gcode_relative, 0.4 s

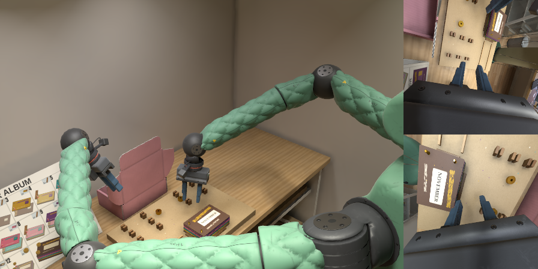R 766 228 927, -10 15 -98, 68 73 5, 41. L 810 487 1049, -28 -45 -85, -86 -27 42, 26. Camera -368 818 1942, 75 -42 -51, -50 -87 -2

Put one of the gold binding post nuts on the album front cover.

T1 G91 G1 X48.7 Y-0.2 Z-17.7 A-3.9 B-2.9 C14.9 S40.5
T2 G91 G1 X-0.1 Y0.2 Z0.0
